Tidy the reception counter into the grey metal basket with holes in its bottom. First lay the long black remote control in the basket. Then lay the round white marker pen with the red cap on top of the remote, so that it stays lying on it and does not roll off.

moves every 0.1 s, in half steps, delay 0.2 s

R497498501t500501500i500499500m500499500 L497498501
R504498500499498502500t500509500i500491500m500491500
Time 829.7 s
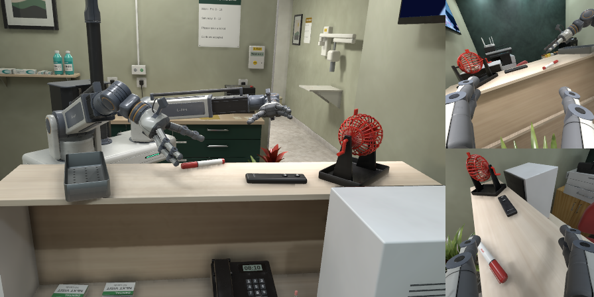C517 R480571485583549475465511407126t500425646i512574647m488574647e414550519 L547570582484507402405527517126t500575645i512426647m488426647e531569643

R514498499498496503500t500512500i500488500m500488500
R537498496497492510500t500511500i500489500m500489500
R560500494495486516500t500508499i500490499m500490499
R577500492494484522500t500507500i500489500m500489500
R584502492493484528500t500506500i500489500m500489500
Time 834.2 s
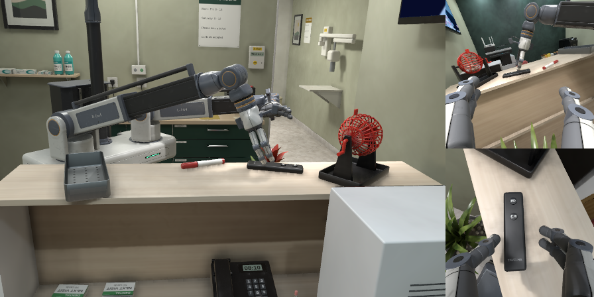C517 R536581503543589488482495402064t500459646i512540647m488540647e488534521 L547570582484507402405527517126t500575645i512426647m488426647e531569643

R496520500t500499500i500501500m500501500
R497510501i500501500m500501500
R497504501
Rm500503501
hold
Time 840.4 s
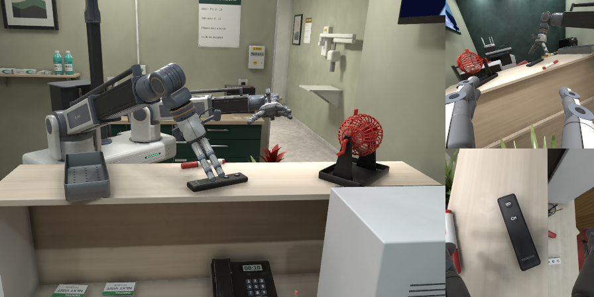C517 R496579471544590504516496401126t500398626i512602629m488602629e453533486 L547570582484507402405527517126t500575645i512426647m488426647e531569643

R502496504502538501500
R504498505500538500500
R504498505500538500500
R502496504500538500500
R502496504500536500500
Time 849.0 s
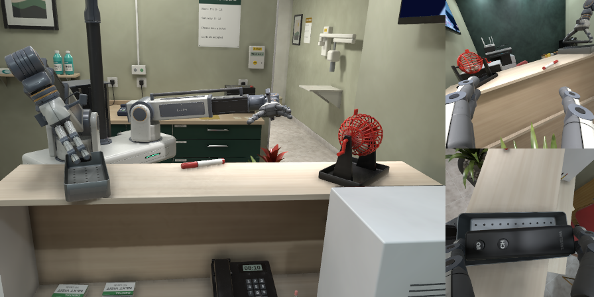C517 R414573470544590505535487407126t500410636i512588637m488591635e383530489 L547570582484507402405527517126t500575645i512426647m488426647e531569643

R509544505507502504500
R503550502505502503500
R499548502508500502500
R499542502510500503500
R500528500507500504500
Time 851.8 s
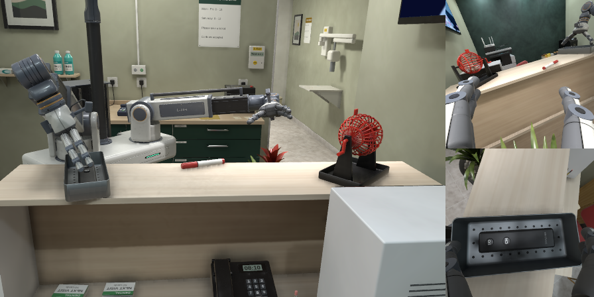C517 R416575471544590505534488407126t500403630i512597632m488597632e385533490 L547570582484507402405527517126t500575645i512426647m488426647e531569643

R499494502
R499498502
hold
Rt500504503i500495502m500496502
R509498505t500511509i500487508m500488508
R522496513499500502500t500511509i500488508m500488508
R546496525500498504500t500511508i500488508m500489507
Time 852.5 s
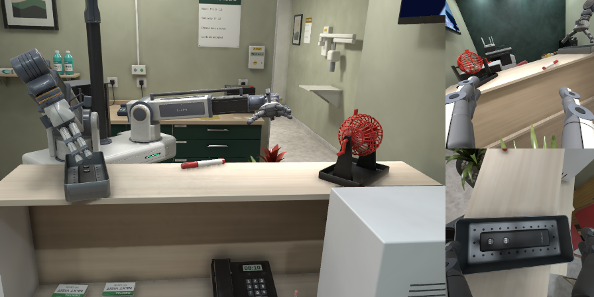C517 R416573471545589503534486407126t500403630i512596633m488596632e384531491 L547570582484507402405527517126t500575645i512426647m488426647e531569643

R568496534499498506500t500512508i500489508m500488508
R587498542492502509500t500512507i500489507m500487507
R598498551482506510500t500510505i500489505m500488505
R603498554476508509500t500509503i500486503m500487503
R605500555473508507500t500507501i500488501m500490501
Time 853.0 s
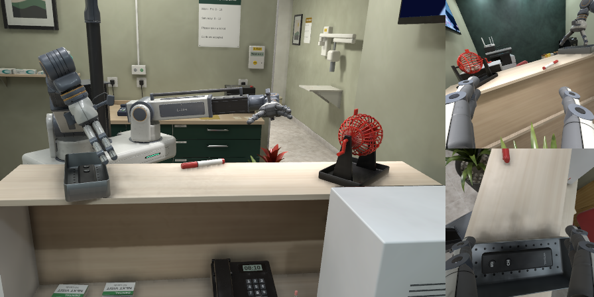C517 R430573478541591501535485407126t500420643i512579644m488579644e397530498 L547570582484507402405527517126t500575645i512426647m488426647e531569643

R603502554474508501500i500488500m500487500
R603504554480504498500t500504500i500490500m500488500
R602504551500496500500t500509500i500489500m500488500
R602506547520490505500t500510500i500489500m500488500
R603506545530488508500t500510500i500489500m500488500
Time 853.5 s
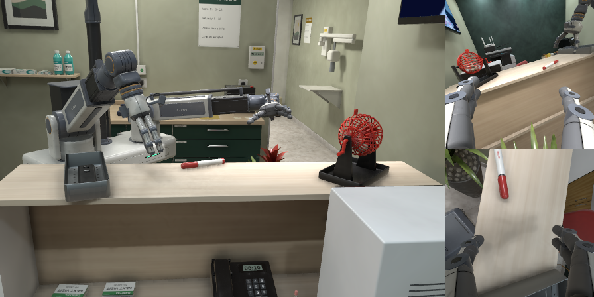C517 R457574491536591479530467410112t500431646i512560647m488560647e421531520 L547570582484507402405527517126t500575645i512426647m488426647e531569643

R601508546529488510500t500508500i500489500m500488500
R591508542522490513500t500508500i500489500m500488500
R576508536514494511500t500509499i500489499m500488500
R555504525508496507500t500509499i500489499m500488500
R532502517t500510500i500488500m500488500
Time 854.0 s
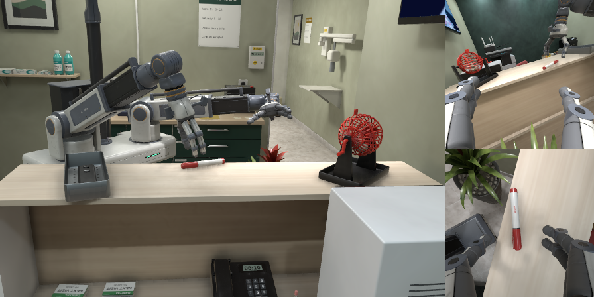C517 R486577504527596502541491409078t500446646i512542647m488541647e453529517 L547570582484507402405527517126t500575645i512426647m488426647e531569643

R513498510502500501500t500510500i500488500m500494500
Rt500510500i500495500m500495500
Rt500511500i500495500m500496500
Rt500512500
R498498499t500501500i500499500m500499500
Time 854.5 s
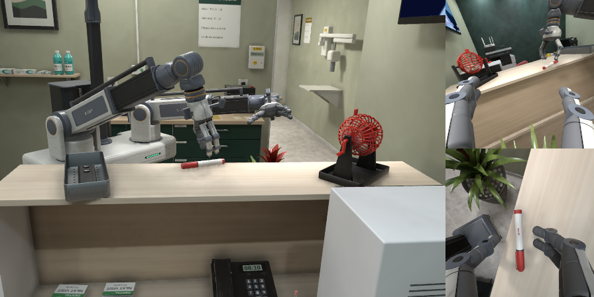C517 R492577508524597505542494409051t500461645i512528646m488529647e458529518 L547570582484507402405527517126t500575645i512426647m488426647e531569643

Rt500507499i500493499m500493499
R497498498t500504500i500499500m500499500
Rt500508499i500496499m500495499
Rt500516496i500490497m500490497
Rt500501500i500502500m500502500
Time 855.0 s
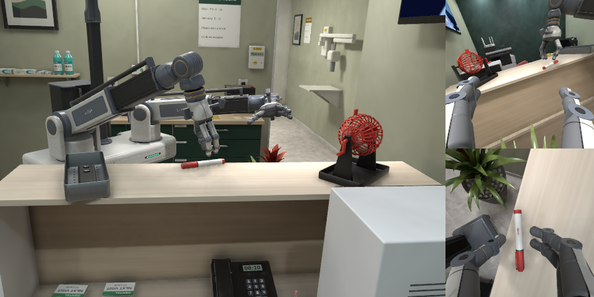C517 R492577507525597505542494409037t500470645i512524646m488524646e458529518 L547570582484507402405527517126t500575645i512426647m488426647e531569643

Rm500505501
Ri500507502
R497502501t500501501i500499501m500499501
R497510501t500510498i500492499m500491499
R497520501t500502500i500498500m500498500
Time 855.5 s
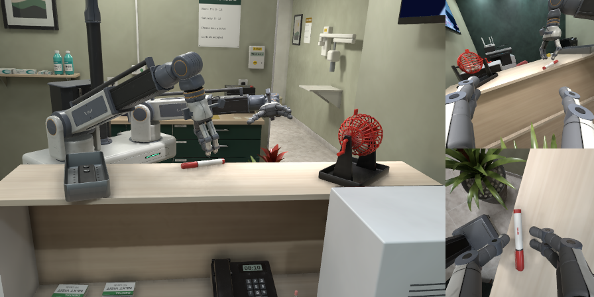C517 R492577507525597505542494409033t500474645i512524646m488525646e458529518 L547570582484507402405527517126t500575645i512426647m488426647e531569643

R497532501t500511497i500491498m500491498
R497536501t500497501i500503500m500503500
R497530501i500503501
R497520501t500494502m500505501
R497514501
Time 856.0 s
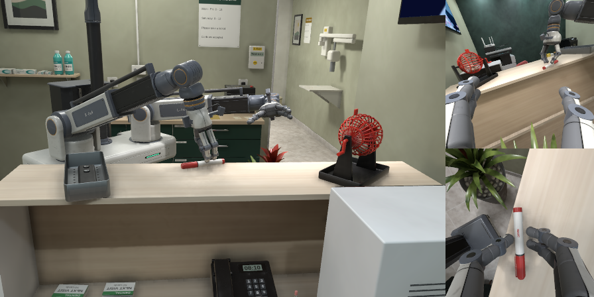C517 R492584507525597505542494409018t500482644i512518645m488518646e458535518 L547570582484507402405527517126t500575645i512426647m488426647e531569643

R498508499
hold
hold
hold
R498502499t500504501i500495500m500496501
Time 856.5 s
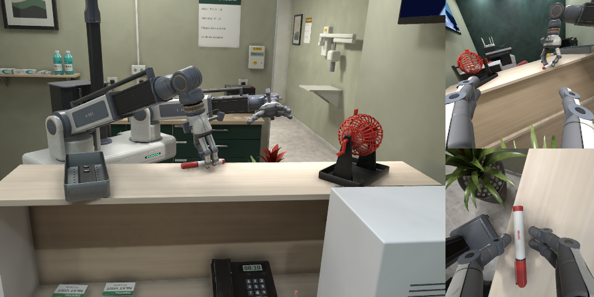C517 R492587507525597505542494409028t500477645i512522647m488522646e458537518 L547570582484507402405527517126t500575645i512426647m488426647e531569643

Rt500504500m500496500
R500500500t500505500i500495500m500495500
Rt500506500i500494500m500494500
Rt500505500i500495500
Rt500505500i500494500m500495500
R496502502t500506500i500494500m500494500
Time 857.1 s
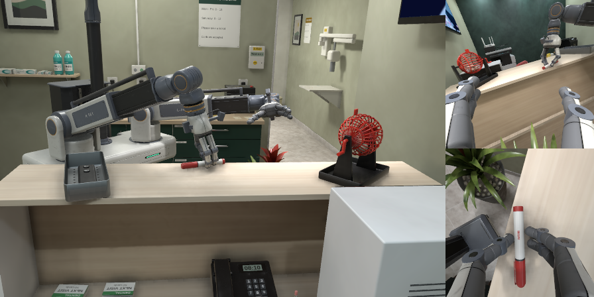C517 R492587507525597504541494409018t500483646i512516647m488519647e458537518 L547570582484507402405527517126t500575645i512426647m488426647e531569643

Rt500500499i500499500m500494500
Rt500499499i500500499m500494499
Rt500503499i500496499m500498499
Rt500507498i500494498m500496498
Rt500511497i500492498m500494498
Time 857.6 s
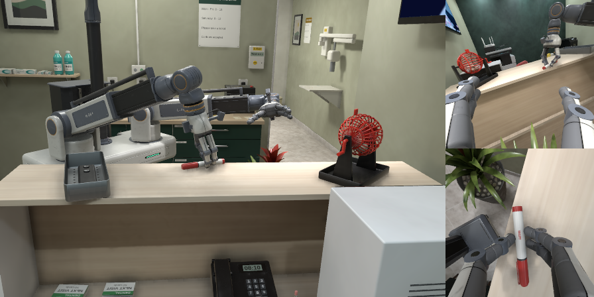C517 R492587507525597504542493409014t500484646i512515647m488516647e458537518 L547570582484507402405527517126t500575645i512426647m488426647e531569643

Rt500511496i500491497m500492498
Ri500490497
hold
hold
R499490502i500490496
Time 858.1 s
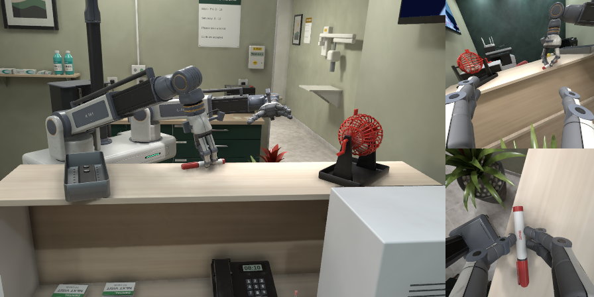C517 R492587507525597504542493409011t500487646i512514647m488516647e458537518 L547570582484507402405527517126t500575645i512426647m488426647e531569643

R496476500500502500500
R483458493500508500500
R468450483500516500500t500508497i500492497m500494498
R449458472498526499500t500507497i500493497m500495498
R434472463497534498500
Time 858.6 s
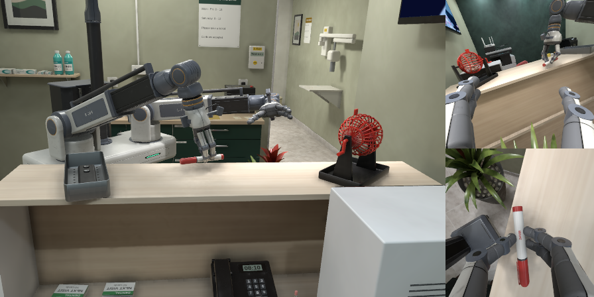C517 R489580505525597503536494407011t500487646i512513647m488516647e455531517 L547570582484507402405527517126t500575645i512426647m488426647e531569643

R427482459494538494500
R427484459492538493500
R428484460491538492500
R428486460492538493500
R427486459492540493500
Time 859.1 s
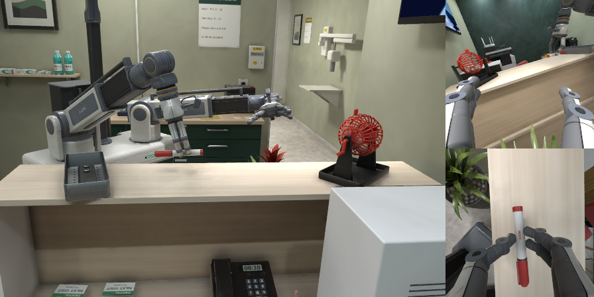C517 R474575496528596491507489401011t500486646i512514647m488516647e441529516 L547570582484507402405527517126t500575645i512426647m488426647e531569643

R426488456494540494500
R424490455496538495500
R423490454499538497500
R423490454505540499500
R424492452509540501500
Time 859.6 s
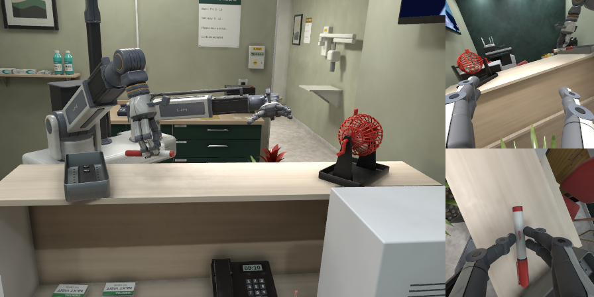C517 R455573484528593477472484405011t500486646i512514647m488516647e425529516 L547570582484507402405527517126t500575645i512426647m488426647e531569643

R424494452511538504500
R424496455511538504500
R424496455510538503500
R427496454510538503500
R434496458507534504500
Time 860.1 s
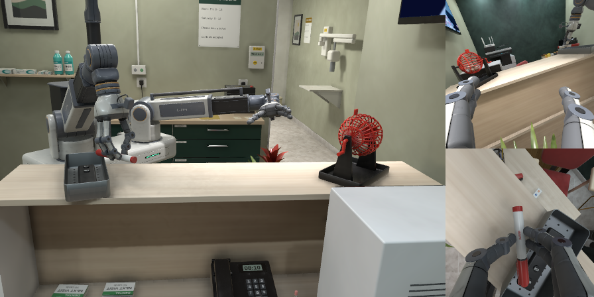C517 R433572471517596477438492422011t500486646i512514647m488516647e411526504 L547570582484507402405527517126t500575645i512426647m488426647e531569643

R443498466503530502500
R459498478502522501500
R473498486499514502500
R488498493499506502500
hold
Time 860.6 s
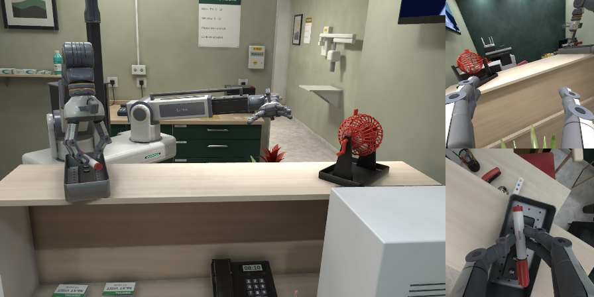C517 R420571463511597478422494437011t500486646i512514647m488516647e405525497 L547570582484507402405527517126t500575645i512426647m488426647e531569643

hold
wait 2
R499496502
R498496503
hold
hold
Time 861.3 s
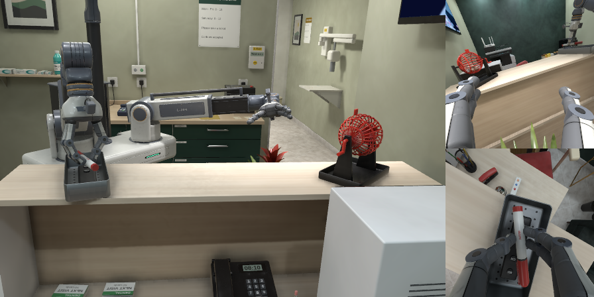C517 R420571462510597477421493439011t500486646i512514647m488516647e404525496 L547570582484507402405527517126t500575645i512426647m488426647e531569643

R499498502
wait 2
R498500499500504500500
R499506497500508500500
R499518495500512500500
R499528495500514500500
R498536496500510500500
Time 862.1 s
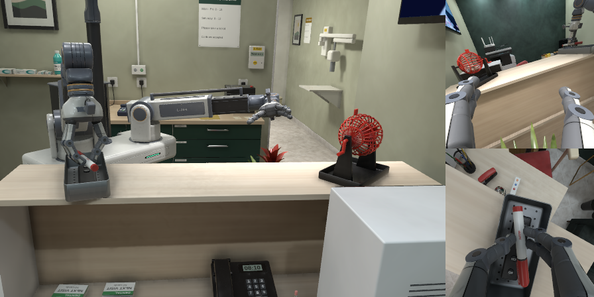C517 R420573462509597477419494441011t500486646i512514647m488516647e405527496 L547570582484507402405527517126t500575645i512426647m488426647e531569643

R498540499
R497532501500502500500
R499518502
R499506502
hold
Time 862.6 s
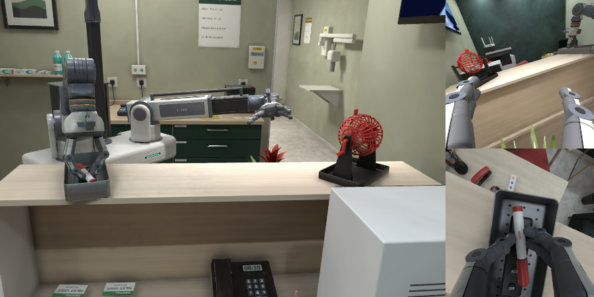C517 R419582461507597476416493447011t500486646i512514647m488516647e405534496 L547570582484507402405527517126t500575645i512426647m488426647e531569643

Rt500508497m500493498
Rt500509497i500492498
Rt500507497i500494498m500494498
R499498502t500502499i500498499m500498499
Rt500499500i500501500m500501500
Rt500498500i500502500m500502500
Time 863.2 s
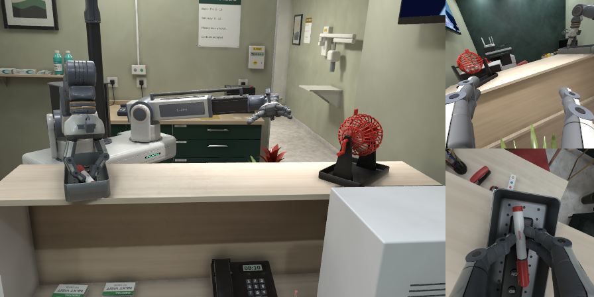C517 R419582461507597476416493447011t500486646i512514647m488516647e405534496 L547570582484507402405527517126t500575645i512426647m488426647e531569643

Rt500497500i500503500m500504500
Rt500496500i500504500m500505500
Rt500494500i500505500
Rt500494500i500503500
R498496499t500495500m500499500
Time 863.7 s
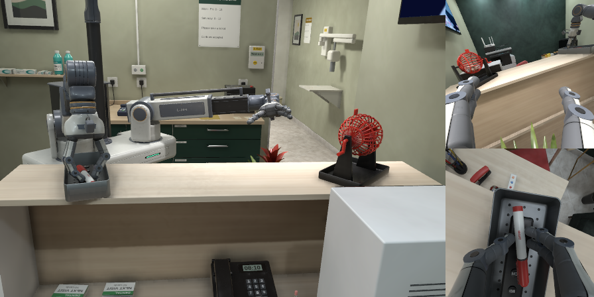C517 R420582461507597476416493447018t500483646i512517647m488519647e405534496 L547570582484507402405527517126t500575645i512426647m488426647e531569643

R498488499i500500499m500498500
R499478502t500501500
R499464502
R499456502
R497460501
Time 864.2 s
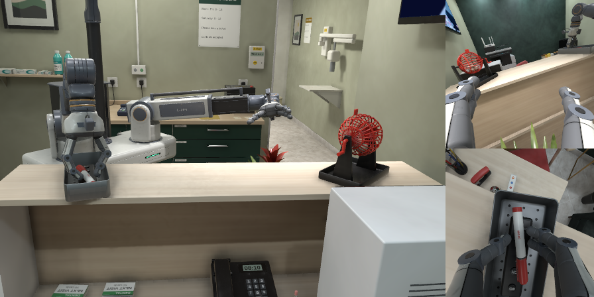C517 R420579461507597476416493447025t500478645i512519646m488520647e406531496 L547570582484507402405527517126t500575645i512426647m488426647e531569643

R497472501
R498486499
hold
hold
hold
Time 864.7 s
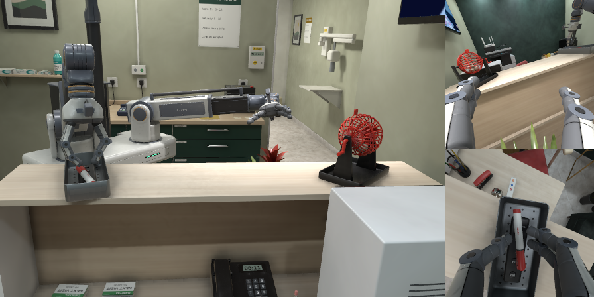C517 R419572461507597476416493447023t500479645i512519646m488520647e406526495 L547570582484507402405527517126t500575645i512426647m488426647e531569643

R495492509497500498500t500491500i500509500m500509500
R493484517493500496500t500483500i500517500m500517500
R484472530490500494500t500483500i500517500m500517500
R480462542485498491500i500512500
R475452550479498488500
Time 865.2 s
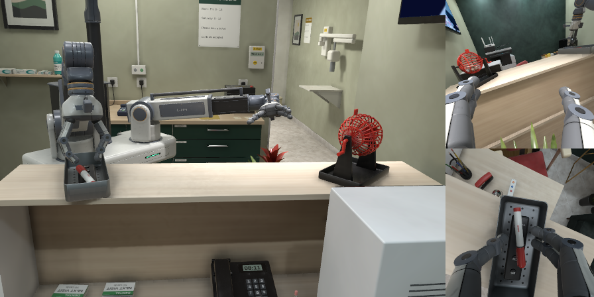C517 R419570463509596473415493447044t500469646i512529647m488530647e404525498 L547570582484507402405527517126t500575645i512426647m488426647e531569643

R474448556478498487500
R473450554479500488500
R477456547483500490500
R483468532488500493500
R489480522491498495500
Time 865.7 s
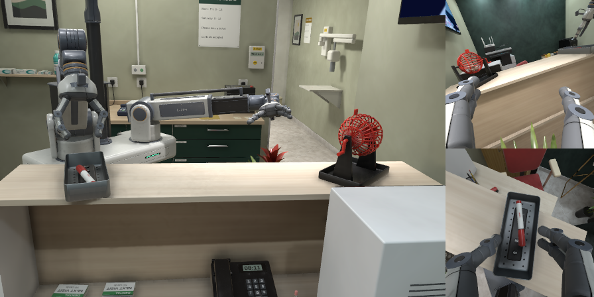C517 R413558476519588457415493447059t500461645i512538646m488537647e394521518 L547570582484507402405527517126t500575645i512426647m488426647e531569643

hold
R498496503
hold
hold
hold
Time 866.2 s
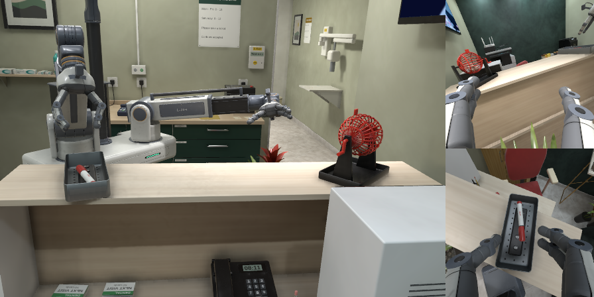C517 R411555479522585452416492447059t500461645i512538646m488537647e390520525 L547570582484507402405527517126t500575645i512426647m488426647e531569643

hold
hold
hold
hold
hold
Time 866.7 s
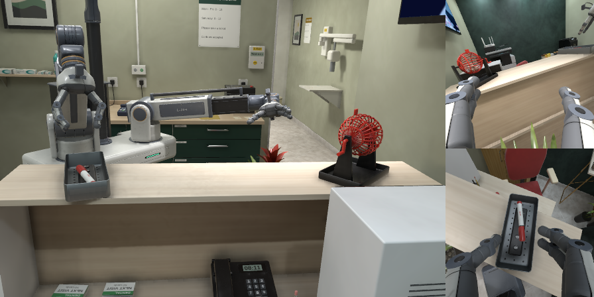C517 R411555479522585453416492447059t500461645i512538646m488537647e390520525 L547570582484507402405527517126t500575645i512426647m488426647e531569643

hold
hold
hold
hold
hold
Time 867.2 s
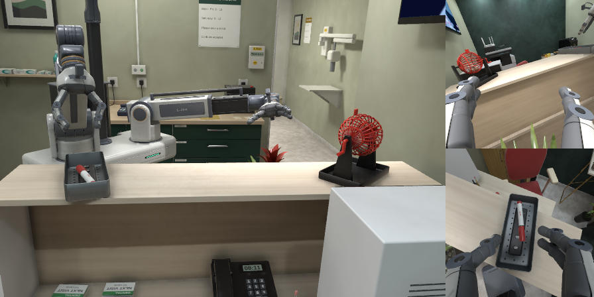C517 R411555479522585453416492447059t500461645i512538646m488537647e390520525 L547570582484507402405527517126t500575645i512426647m488426647e531569643

done
